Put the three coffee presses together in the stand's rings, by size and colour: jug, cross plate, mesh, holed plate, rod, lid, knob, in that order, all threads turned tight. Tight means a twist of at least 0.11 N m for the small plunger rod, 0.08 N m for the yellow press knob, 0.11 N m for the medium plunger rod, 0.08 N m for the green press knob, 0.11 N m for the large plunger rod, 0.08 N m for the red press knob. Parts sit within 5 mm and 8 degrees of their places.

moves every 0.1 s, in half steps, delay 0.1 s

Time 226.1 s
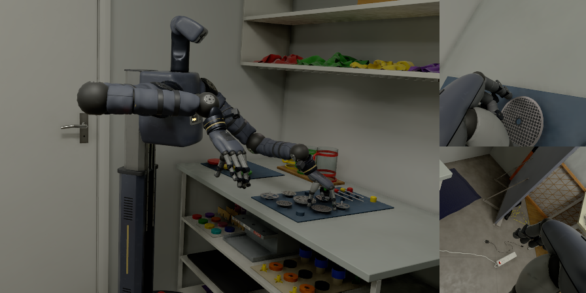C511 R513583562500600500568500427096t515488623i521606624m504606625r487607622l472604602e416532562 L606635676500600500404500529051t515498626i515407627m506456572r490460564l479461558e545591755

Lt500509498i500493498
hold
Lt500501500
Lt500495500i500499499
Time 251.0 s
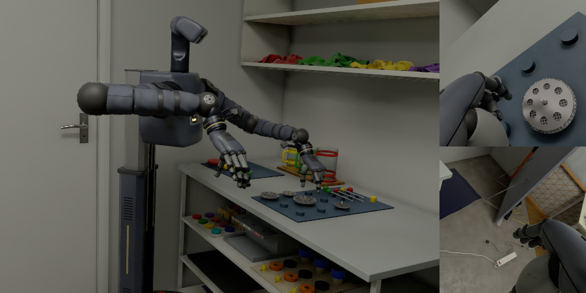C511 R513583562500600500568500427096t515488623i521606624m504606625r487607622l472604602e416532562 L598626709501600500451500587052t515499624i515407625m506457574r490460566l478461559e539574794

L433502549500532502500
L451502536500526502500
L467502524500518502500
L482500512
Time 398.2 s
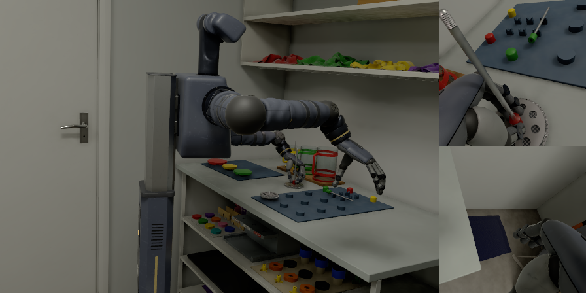C511 R600583558500600500596500471096t515488623i521606624m504606625r487607622l472604602e517532510 L594636771491594467404501529010t516465623i524441625m505440624r490457556l478458551e504586765

Lt500504500i500496500m500495500
Lt500508500i500491500m500491500r500501502l500500502
Lt499508501i500492501m501490501r500502506l501502505
L500500500m502491502r500502504l501504505
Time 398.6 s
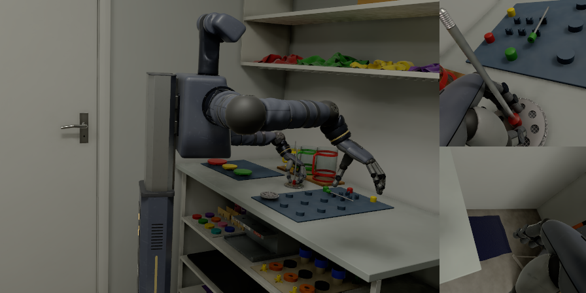C511 R600583558500600500596500471096t515488623i521606624m504606625r487607622l472604602e517532510 L594636771490594467404500529022t516471624i524435625m505433624r490457557l478458552e504586765

Lm502494502r500501507l501502505
Lm501496501r500501505l500500502
Ll500500502
L500500500500496500500l500500502
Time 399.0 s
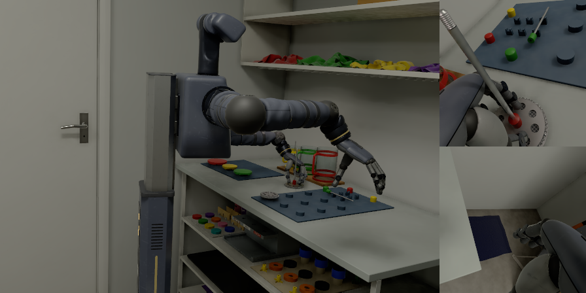C511 R600582558500600500596500471096t515488623i521606624m504606625r487607622l472604602e517532510 L594636771490594467404500529031t515476624i524431626m507427625r490460564l478460557e504586765

L499500502500466502500m500499501r500500501
L497500503500430502500m500500501l501500501
L496500499500416500500m499503500e415526498
L495502497500414500500e434548473
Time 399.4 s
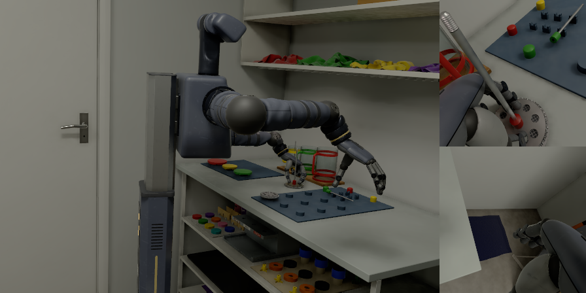C511 R600583558500600500596500471096t515488623i521606624m504606625r487607622l472604602e517532510 L594636771501594466400499496032t515476624i524431626m507426626r490460566l478461559e495587767

L500502498500414500500m499504499e455554459
L501500498500412500500
L499500496500410500500
L497500497500408500500
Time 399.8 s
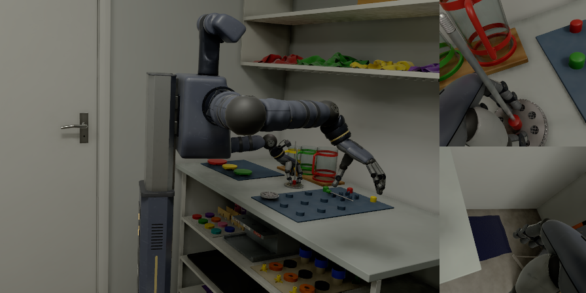C511 R600583558500600500596500471096t515488623i521606624m504606625r487607622l472604602e517532510 L594636771522594473423499436030t515476624i524431626m506430625r490460566l479461559e485597759

L497500497502406500500
L499498496502406500500
L501498494500406502500
L503502493499406502500
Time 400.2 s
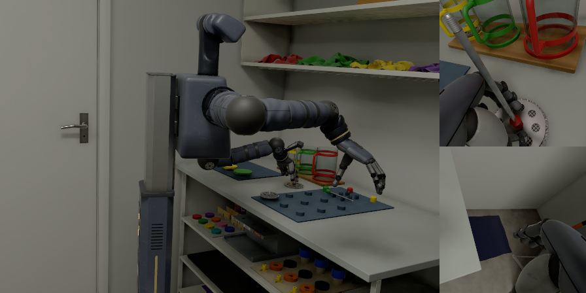C511 R600582558500600500596500471096t515488623i521606624m504606625r487607622l472604602e517532510 L594636771535594494482500402030t515476624i524431626m506431625r490460566l479461559e492610742

L503500493500432502500
L501500496502470501500
L500500498500492502500
hold
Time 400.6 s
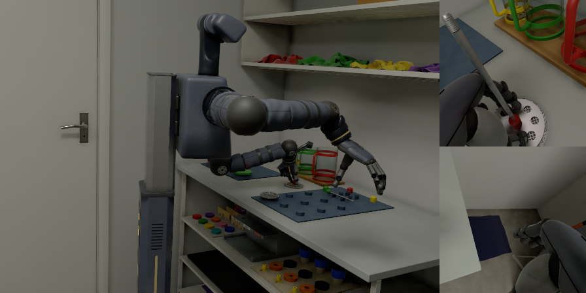C511 R600583558500600500596500471096t515488623i521606624m504606625r487607622l472604602e517532510 L594636770534594508522500402030t515476624i524431626m506431625r490460566l479461559e506612729

Lt500499500i500502500
Lt500491500i500510500m500509500
Lt500497500i500502500m500501500
Lt501487497i499506498m500506498r500500498l500500499
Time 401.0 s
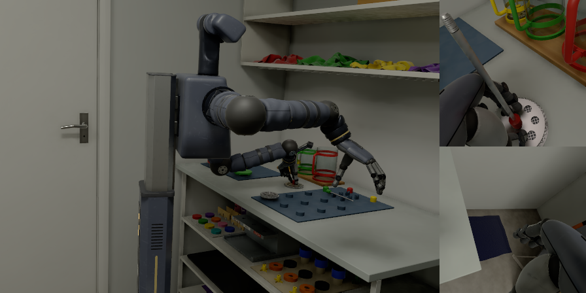C511 R600583558500600500596500471096t515488623i521606624m504606625r487607622l472604602e517532510 L594636770533594508522500402021t515472625i524436626m506435625r490460566l479461559e506612729

Lt500496500i500505500m500505500r500500501l500500501
Li500505500m500504500r500500501l500500501
Lt499505501m500500501r500500501
Lt500495498i499502499m500502499r500500499l500500499
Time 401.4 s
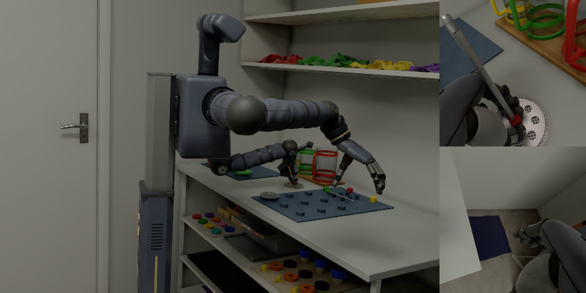C511 R600583558500600500596500471096t515488623i521606624m504606625r487607622l472604602e517532510 L594636770533594507522500402013t515467624i524441626m506438625r490460566l478461560e506612729

Lt502484494i499507497m500507497r500500497l501500497
Lt503474489i498511495m500511494
Lt501485495i499507497m500507497r500500497l501499497
L499502502t501485495i498507498m499508497r500500497l501500497
L497504503m499509497
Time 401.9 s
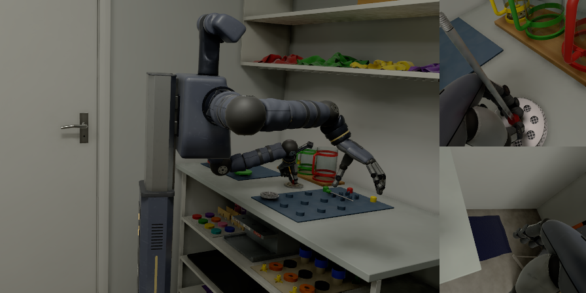C511 R600583558500600500596500471096t515488623i521606624m504606625r487607622l472604602e517532510 L594636770533594507522500402007t516463623i523443624m507439624r490460563l479461557e506612729

L497506503500524500500t501484494r500500497l500500498
L497506505500562500500t502482493i499509497m500510496r500500497l500500498e436496552
L497506507500586500500t501479492i499509496m500511495l500500498
L500506508500594500500t501477491i498510496m500512495r500499497l500499498
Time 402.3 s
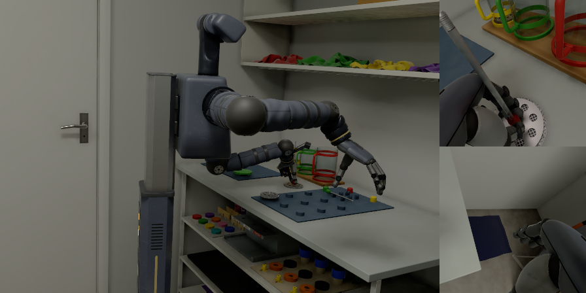C511 R600583558500600500596500471096t515488623i521606624m504606625r487607622l472604602e517532510 L594636771534594501501500400007t516463623i523444624m506440624r490460560l479460554e500612734

L502504508498594500500t500477490
L503506505498594500500i498508497l500499499
L503506503498594500500
L503506503498590500500r500499499l500499499
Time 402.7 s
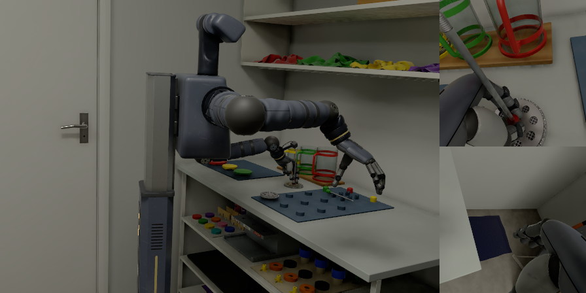C511 R600583558500600500596500471096t515488623i521606624m504606625r487607622l472604602e517532510 L594636771526594478437500423005t517463623i523445624m506440624r490459557l478459552e486603752

L505506505500588500500
L505506505500586498500t499479491i499507497r500499499
L505506503498586500500
L506506501498590500500t499481492i499506497m500511496r499498499
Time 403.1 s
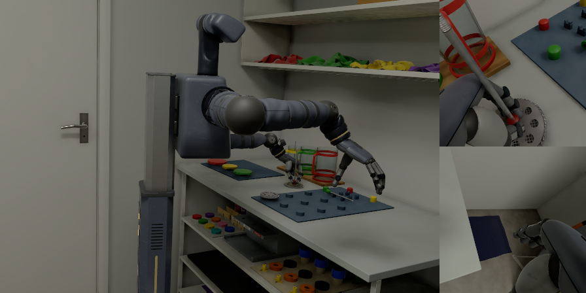C511 R600582558500600500596500471096t515488623i521606624m504606625r487607622l472604602e517532510 L594636771507594467402500478005t517463623i523445624m506440624r490458556l478458551e490591765

L506504501500578498500
L504504499500544498500
hold
hold
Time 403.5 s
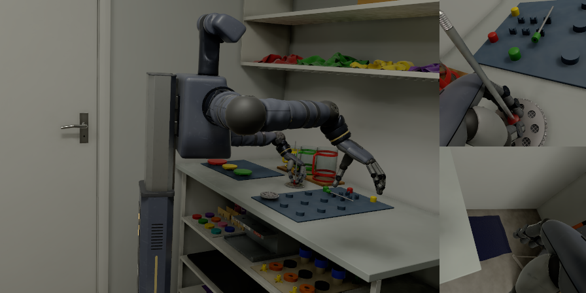C511 R600583558500600500596500471096t515488623i521606624m504606625r487607622l472604602e517532510 L595637772491594467404501529006t517463623i523445624m507440624r490457556l478458551e505586765

Lt498483493i499506498m499510496
L500504498t499493497i500502499m500504498
L500502498t500501500i500499500m500499500
Lt500502500i500498500m500498500
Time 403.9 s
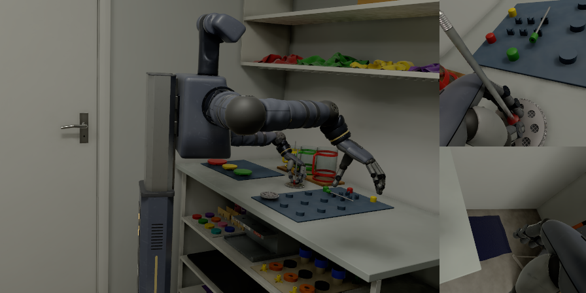C511 R600582558500600500596500471096t515488623i521606624m504606625r487607622l472604602e517532510 L594636772491594468404500529007t516463623i524445624m506439624r490457556l478458551e506586765

Lt500503500i500497500m500497500
Lt500504500i500496500m500496500
Lt500509501i500490501m500492501r500502504l501502502
Lt499508501i500490501m500491501r500501503l501503503
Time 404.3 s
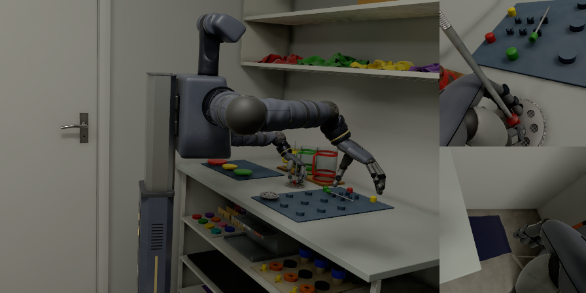C511 R600583558500600500596500471096t515488623i521606624m504606625r487607622l472604602e517532510 L594637771490594467404500529014t516467623i524441624m506436624r490457556l478458551e505586765

Lt499507501m500491501r500502507l501502505
Lm500492501r500500504
Li500498500r500501503
Lm500496501r500500502l500500502
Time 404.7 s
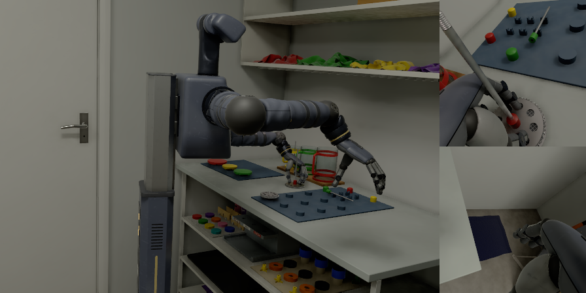C511 R600583558500600500596500471096t515488623i521606624m504606625r487607622l472604602e517532510 L594637771490594467404500529031t516475624i524432625m507427624r490459562l479461556e505586765

L500500500500498500500r500500502
L500500502500470502500m500498502r500500502l500500502
L499500504500432502500m500499502r500500502
L495502503500414500500m499500501l501500502
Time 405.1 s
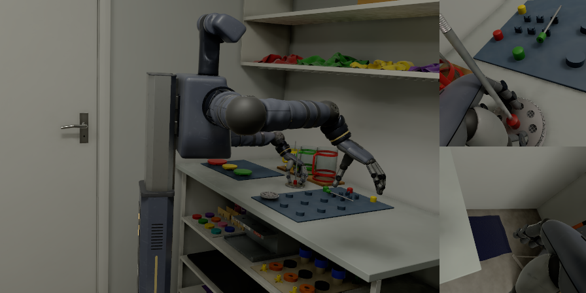C511 R600583558500600500596500471096t515488623i521606624m504606625r487607622l472604602e517532510 L595636772495594466401499514033t515476624i524431625m507425625r490459564l478461558e502587765

L496502499500412500500m499501501r500501501e430542475
L498502500498412500500m499502500r500501501e455562449
L500502502500410500500m499503500
L500502500500408500500
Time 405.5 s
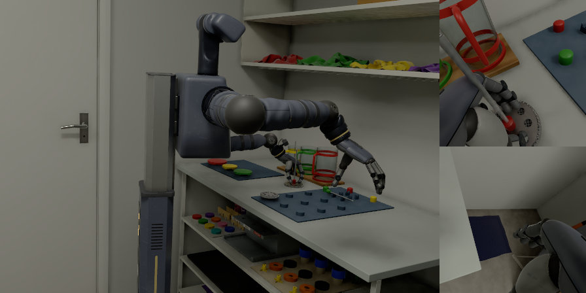C511 R600582558500600500596500471096t515488623i521606624m504606625r487607622l472604602e517532510 L595636772517594470413500450032t515476624i524431625m506427626r490460566l479461560e488595761

L497502497500406500500m500502500
L497500497500406502500
L497500497500406502500
L501500494502406501500
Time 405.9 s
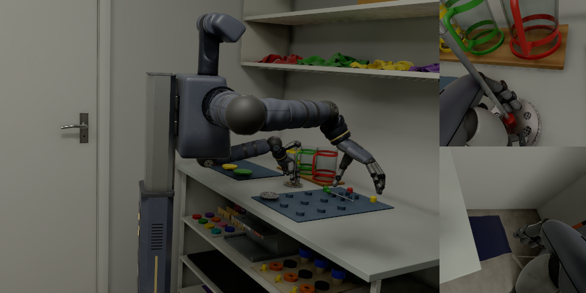C511 R600582558500600500596500471096t515488623i521606624m504606625r487607622l472604602e517532510 L595636772532594487465499406031t515476624i524431625m506429626r490460566l479461560e491608745

L501500494502406501500m500501499
L501500494500430500500m500502499
L501500496500466500500
hold
